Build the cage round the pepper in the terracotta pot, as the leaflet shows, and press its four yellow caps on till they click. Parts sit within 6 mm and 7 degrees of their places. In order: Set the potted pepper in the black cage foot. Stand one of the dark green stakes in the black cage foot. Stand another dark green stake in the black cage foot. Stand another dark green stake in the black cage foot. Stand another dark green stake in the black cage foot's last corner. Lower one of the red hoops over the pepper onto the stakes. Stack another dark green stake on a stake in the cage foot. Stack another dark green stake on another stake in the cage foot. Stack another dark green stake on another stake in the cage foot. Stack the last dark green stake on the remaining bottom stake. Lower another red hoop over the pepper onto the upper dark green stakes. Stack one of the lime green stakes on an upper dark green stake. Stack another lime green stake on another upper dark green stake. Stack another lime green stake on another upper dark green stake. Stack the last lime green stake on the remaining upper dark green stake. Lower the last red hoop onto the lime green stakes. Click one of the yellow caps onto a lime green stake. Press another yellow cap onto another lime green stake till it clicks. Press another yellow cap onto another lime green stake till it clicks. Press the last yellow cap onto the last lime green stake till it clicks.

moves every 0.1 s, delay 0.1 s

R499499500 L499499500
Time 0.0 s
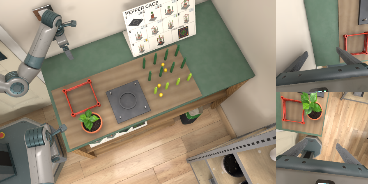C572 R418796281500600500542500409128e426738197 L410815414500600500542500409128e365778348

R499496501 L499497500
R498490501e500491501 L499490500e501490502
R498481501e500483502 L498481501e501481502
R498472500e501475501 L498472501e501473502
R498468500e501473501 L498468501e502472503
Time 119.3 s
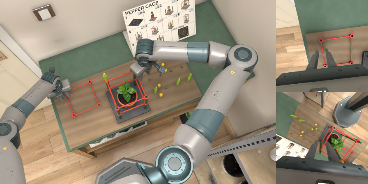C572 R516787363500600500425500434039e596704344 L406843352500600500591500541030e387733280

R535552500500519500500
R528556500500518500500
R521559500501516500500
R514560500501511500500e492517504
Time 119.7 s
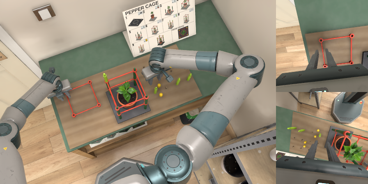C572 R528807364500600500412500453039e604709338 L406843352500600500591500541030e387733280

R508558499501506500500e487517508
R504546499
R502532498
R501516498
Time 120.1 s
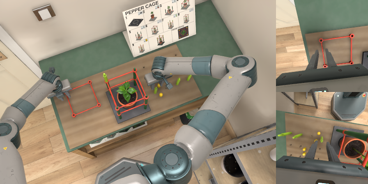C572 R531826364500600500408500460039e601715339 L406843352500600500591500541030e387733280

hold
R499500499
hold
R499499499
R500500499
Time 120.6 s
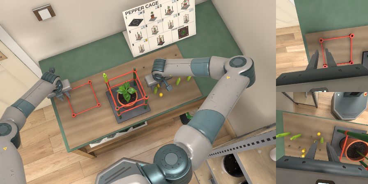C572 R531829364500600500408500460039e600716340 L406843352500600500591500541030e387733280

R500506498
R500514498
R500524498
R499530499
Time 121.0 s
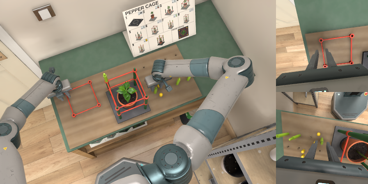C572 R531832364500600500408500460039e599717340 L406843352500600500591500541030e387733280

R499527499
R499519499
R500509499
hold
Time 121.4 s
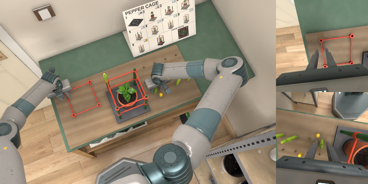C572 R531842364500600500408500460039e595722342 L406843352500600500591500541030e387733280

hold
R500499498500500500462
hold
hold
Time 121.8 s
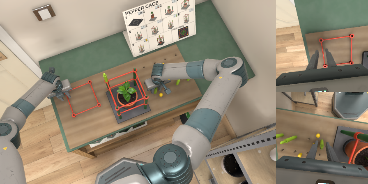C572 R531843364500600500408500460018e595723342 L406843352500600500591500541030e387733280

hold
R500497499
R500490499
R500481499
R499468499
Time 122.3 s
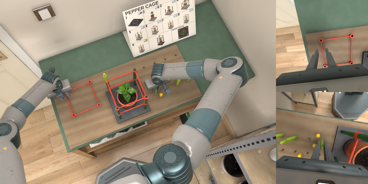C572 R531842364500600500408500460015e595722341 L406843352500600500591500541030e387733280

R499457498
R498446497e511477496
R496439495
R493435494
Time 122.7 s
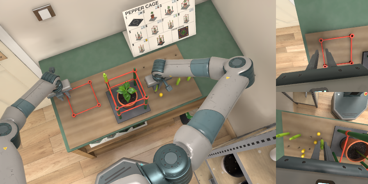C572 R531831364500600500408500460015e600716339 L406843352500600500591500541030e387733280

R490434491
R486435488
R482436485
R477439481
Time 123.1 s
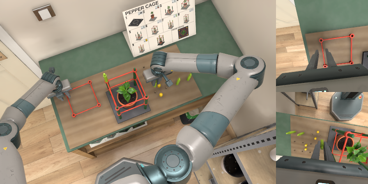C572 R528805362500600501408500460015e605709337 L406843352500600500591500541030e387734280

R473442478
R469446474e480487517
R464450470
R460455467
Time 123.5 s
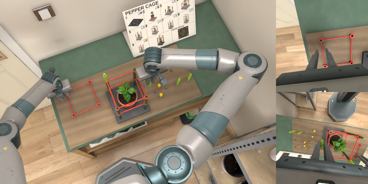C572 R519784355500600501408500460015e602704339 L406843352500600500591500541030e387734280

R456461464
R453469462
R450476460
R449485459e435493532
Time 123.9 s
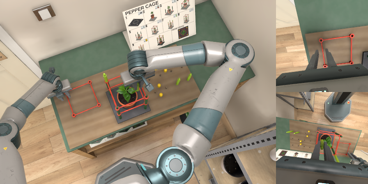C572 R507771344500600501408500460015e589701349 L406843352500600500591500541030e387734280

R449493460e432494527
R458504465
R469514474
R484516485
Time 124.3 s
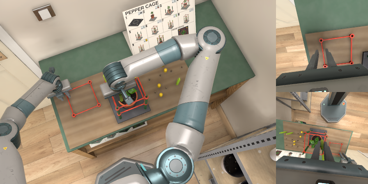C572 R487767329501600501408501460015e565699359 L406843352500600500591500541030e387733280

R494513493
R499508497
R500505498500500500500
hold
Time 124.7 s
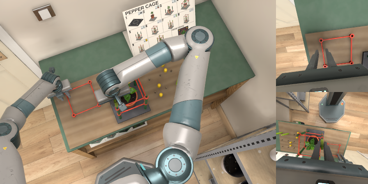C572 R483772326500600500408500460015e560702360 L407843352500600500591500541030e387733280

hold
hold
hold
R500499498
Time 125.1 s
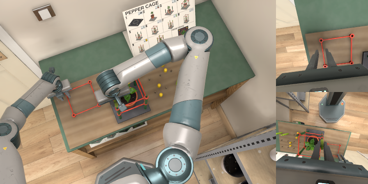C572 R483773325500600500408500460015e559703360 L406843352500600500591500541030e387733280

hold
hold
R499505498
R500511498
R500516499
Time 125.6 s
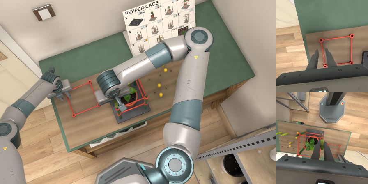C572 R483774325500600500408500460015e559703360 L406843352500600500591500541030e387733280

R500517499
R500515499
R500511498
R499506498
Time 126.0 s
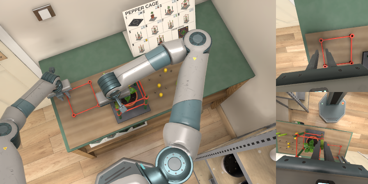C572 R483780326500600500408500460015e559707360 L406843352500600500591500541030e387733280

R499502498
hold
hold
R500503498
R500506499
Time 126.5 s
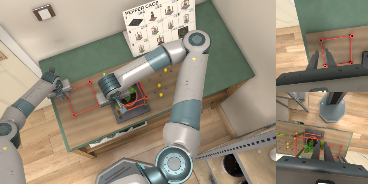C572 R483781325500600500408500460015e559708360 L406843352500600500591500541030e387733280

R500509499
R500509499500500500523
R500506498
hold
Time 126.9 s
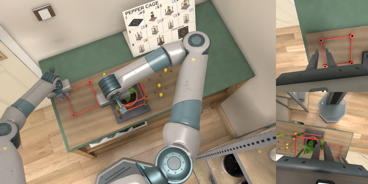C572 R483784326500600500408500460019e559710360 L406843352500600500591500541030e387733280

hold
R499498498
R499491498
R500482499e499487501
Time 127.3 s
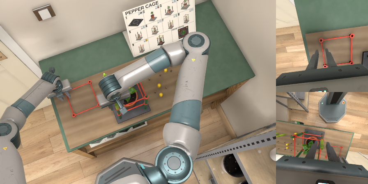C572 R483785325500600500408500460038e559711360 L406843352500600500591500541030e387733280

R502467500501500500503e502479501
R507457503e509474499
R520462511e528477493 Le504502501
R534477520
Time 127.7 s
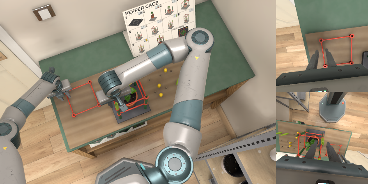C572 R483775326500600501408500460041e561704360 L406843352500600500591500541030e387733280

R545496527
R550510530
R551520530
R549524529
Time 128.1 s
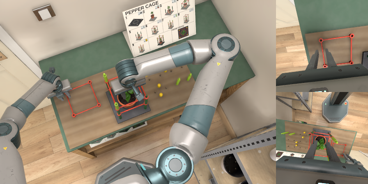C572 R500772337500600500408500460041e580701353 L407843352500600500591500541030e387733280

R548526529
R547528529
R547529529
R547531528
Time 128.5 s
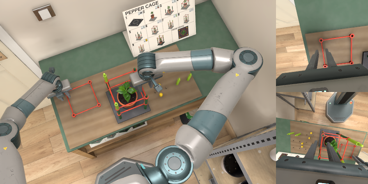C572 R517782348500600500408500460041e599704342 L406843352500600500591500541030e387733280

R547532528
R547533528
R545533527
R544533527
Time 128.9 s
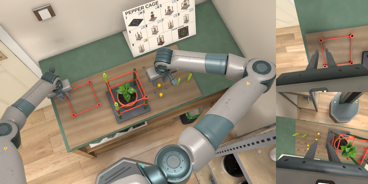C572 R534794359500600500408500460041e610705332 L406843352500600500591500541030e387733280

R544535526
R544537526
R542539525
R540540524
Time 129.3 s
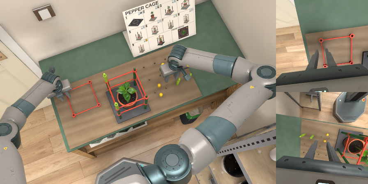C572 R550808369500600500408500460041e615705327 L406843352500600500591500541030e387733280

R535543521
R529544518
R518537511e488509513
R509528504e489508511
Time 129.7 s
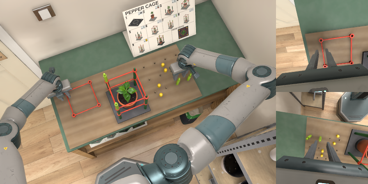C572 R562824377500600499408500460041e614708328 L406843352500600500591500541030e387733280

R502514501
hold
hold
hold
